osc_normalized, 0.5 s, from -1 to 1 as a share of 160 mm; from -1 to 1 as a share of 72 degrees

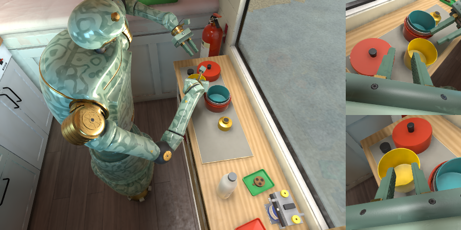R 476 199 130, 14 82 -55, 99 -16 1, 30. L 446 359 185, 65 -55 -53, -65 -76 0, 30. Base. Camera 419 -558 901, -6 57 -82, 100 7 -3

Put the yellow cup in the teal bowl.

[-0.330, 0.141, 0.000, 0.010, 0.001, 0.064, 0.46, 0.000, 0.000, 0.000, 0.000, 0.000, 0.000, 0.45, 0.000, 0.000, 0.000]
